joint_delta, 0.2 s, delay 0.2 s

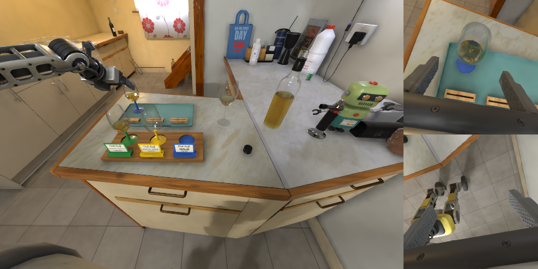R joints 4 136 24 92 -40 109 -161, 311 -347 402, 0 0 -100, 0 -100 0, 110. L joints 114 71 -115 91 -109 50 39, 580 456 164, 69 13 -71, 19 -98 0, 93. Torso joints 479. Base. Head 12 44. Camera 121 17 406, 71 15 -69, 20 -98 0

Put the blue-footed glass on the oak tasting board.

R499500500500500500500500 L466469497453504462499500 B500500500
